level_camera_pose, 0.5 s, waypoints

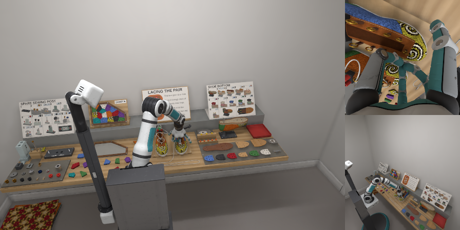R -8 1099 1385, -5 97 23, -43 18 -88, 4, tips 0 -10 133, 89 -29 145, 6 8 132, -7 8 134, -94 -30 143. Base. Camera 1203, -3 53 85, 100 5 0
R498775596495597523457518412004t500500500i500500500m500500500r500500500l500500500 B500500500

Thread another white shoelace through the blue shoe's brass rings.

R497769606486597520473515405000t500507494i500499500m496495495r505493494l499500499
